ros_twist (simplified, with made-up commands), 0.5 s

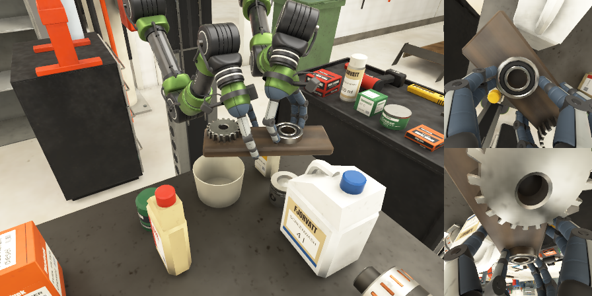R 685 -169 1185, 16 31 -94, -88 48 1, 93, tips 0 -58 146, 12 53 147, -12 53 147. L 724 -99 1210, 22 9 -97, 27 -96 -3, 64, tips 0 41 145, 12 -41 146, -12 -40 146. Camera 1165 -509 1601, -70 37 -61, 48 88 -1

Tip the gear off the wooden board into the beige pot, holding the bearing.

right_twist: {linear: {x: 0.058, y: 0.113, z: -0.054}, angular: {x: 0.29, y: -0.16, z: 0.03}}
right_gripper: {position: 0.079}
right_thumb: {thumb_x: 0.000, thumb_y: 0.000, thumb_z: 0.000}
right_index: {index_x: 0.000, index_y: 0.000, index_z: 0.000}
right_middle: {middle_x: 0.000, middle_y: 0.000, middle_z: 0.000}
left_twist: {linear: {x: 0.051, y: 0.107, z: -0.028}, angular: {x: 0.29, y: -0.16, z: 0.03}}
left_gripper: {position: 0.049}
left_thumb: {thumb_x: 0.000, thumb_y: 0.000, thumb_z: 0.000}
left_index: {index_x: 0.000, index_y: 0.000, index_z: 0.000}
left_middle: {middle_x: 0.000, middle_y: 0.000, middle_z: 0.000}
